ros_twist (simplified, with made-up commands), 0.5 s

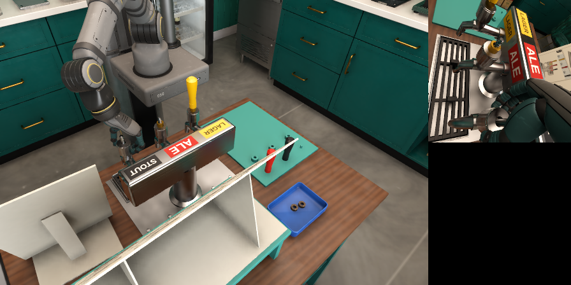R 418 -291 205, -22 -22 -95, 67 67 -31, 31, tips 12 17 104, 21 60 105, 6 61 105. Base. Camera 968 -458 747, -54 46 -71, 63 77 2

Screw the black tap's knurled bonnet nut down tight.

twist: {linear: {x: 0.001, y: -0.005, z: 0.001}, angular: {x: -0.01, y: 0.00, z: -2.09}}
gripper: {position: 0.017}
thumb: {thumb_x: 0.000, thumb_y: 0.000, thumb_z: 0.000}
index: {index_x: 0.000, index_y: 0.000, index_z: 0.000}
middle: {middle_x: 0.000, middle_y: 0.000, middle_z: 0.000}
cmd_vel: {linear: {x: 0.000, y: 0.000}, angular: {z: 0.000}}
